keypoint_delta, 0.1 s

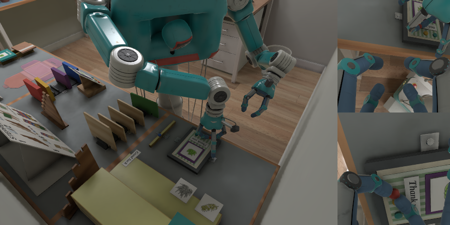R 131 659 555, -3 100 -7, -100 -3 1, 9, tips 0 -12 110, 83 0 118, 0 11 111, -83 0 118. L 281 592 625, -55 66 -51, -73 -67 -7, 39, tips 0 26 123, 26 0 123, 0 -26 123, -27 0 123. Camera 691, -2 68 73, 100 3 0

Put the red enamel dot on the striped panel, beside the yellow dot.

R498500499493499501511500501t500502499i500500500m500496498r500500500 L500500500503503500497497500t500500500i500500500m500500500r500500500
